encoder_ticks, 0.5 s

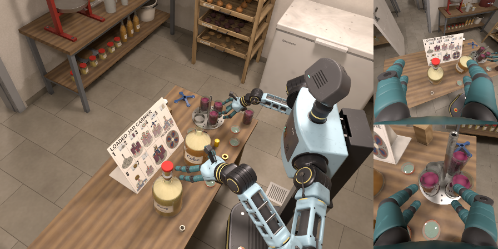R joints -39 12 28 126 -150 50 -97, 363 -419 892, 67 -12 -73, -16 -99 1, 64, tips 19 -40 130, 19 40 131, -19 40 131, -19 -40 131. L joints 39 81 -6 124 -77 66 -89, 470 243 1305, 63 -53 -57, -64 -76 0, 112, tips 19 66 131, 19 -66 131, -19 -66 131, -19 66 131. Torso joints 797. Base. Camera 444 841 2198, 7 -65 -76, -99 -15 4
1602,2188,2365,3477,346,2617,949,64,19,-40,130,19,40,131,-19,40,131,-19,-40,131,2493,2971,1979,3459,1168,2801,1037,112,19,66,131,19,-66,131,-19,-66,131,-19,66,131,797,0,0,2048

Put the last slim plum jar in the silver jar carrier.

1477,2391,2526,3515,570,2991,951,61,19,-38,131,19,39,131,-19,39,131,-19,-39,131,2495,2970,1977,3459,1166,2802,1039,112,19,66,131,19,-66,131,-19,-66,131,-19,66,131,797,0,0,2048
